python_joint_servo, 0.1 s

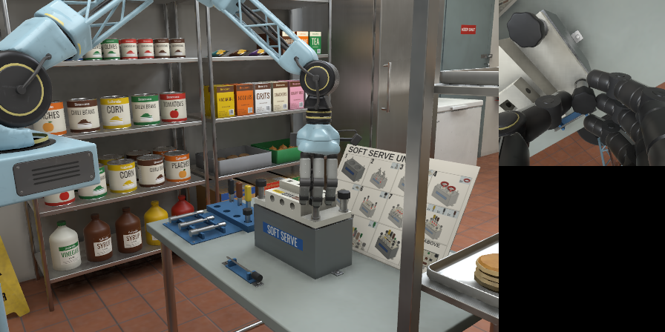R joints -8 53 -48 105 48 49 75, 626 -294 205, -6 0 -100, -76 -65 5, 26, tips 0 -23 176, 30 14 176, 0 26 179, -30 14 176. Torso joints 616. Base. Camera -203 -892 527, 69 68 -23, 70 -72 -3
arm.servo_j([-0.140, 0.919, -0.840, 1.834, 0.845, 0.858, 1.302])
arm.gripper.move(0.026)
arm.move_thumb(0.000, -0.023, 0.176)
arm.move_index(0.030, 0.014, 0.176)
arm.move_middle(0.000, 0.026, 0.179)
arm.move_ring(-0.030, 0.014, 0.176)
torso.move(0.616)
base.move(0.000, 0.000, 0.000)

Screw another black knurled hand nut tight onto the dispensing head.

arm.servo_j([-0.174, 0.969, -0.922, 1.828, 0.943, 0.938, 1.677])
arm.gripper.move(0.010)
arm.move_thumb(0.000, -0.011, 0.172)
arm.move_middle(0.000, 0.014, 0.176)
torso.move(0.615)
